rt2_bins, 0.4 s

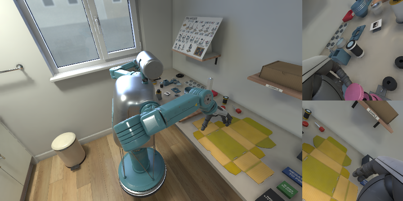R 382 -385 1042, 0 0 -100, 100 0 0, 96, tips 15 -12 123, 21 106 124, 4 106 125. L 246 625 834, 1 0 -100, -94 34 -1, 18, tips 17 -24 107, 17 -69 108, 7 -45 63. Base. Camera 20 -790 1541, 15 81 -57, 97 -24 -9

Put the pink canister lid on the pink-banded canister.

0 128 128 128 128 128 128 0 128 128 128 128 128 128 128 128 128 127 129 123 128 128 127 247 128 128 128 128 128 128 128 128 128 128 128 128
